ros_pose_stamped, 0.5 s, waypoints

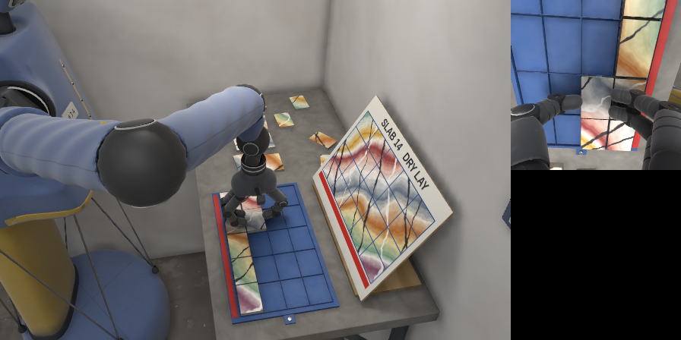R 609 -261 858, 0 0 -100, -100 -7 0, 41, tips 0 -32 159, 15 31 160, -15 31 160. Base. Camera 539 -1137 1810, 6 74 -66, 100 -10 -1
pose: {position: {x: 0.6095, y: -0.2613, z: 0.8584}, orientation: {x: -0.731, y: 0.682, z: 0.001, w: 0.000}}
gripper: {position: 0.0413}
thumb: {thumb_x: 0.0000, thumb_y: -0.0324, thumb_z: 0.1590}
index: {index_x: 0.0152, index_y: 0.0314, index_z: 0.1603}
middle: {middle_x: -0.0152, middle_y: 0.0315, middle_z: 0.1602}
base: {forward: 0.0000, left: 0.0000, turn_left: 0.000}

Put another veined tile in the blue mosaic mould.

pose: {position: {x: 0.6094, y: -0.2612, z: 0.8583}, orientation: {x: -0.731, y: 0.682, z: 0.001, w: 0.001}}
gripper: {position: 0.0491}
thumb: {thumb_x: 0.0000, thumb_y: -0.0355, thumb_z: 0.1590}
index: {index_x: 0.0152, index_y: 0.0353, index_z: 0.1612}
middle: {middle_x: -0.0152, middle_y: 0.0354, middle_z: 0.1612}
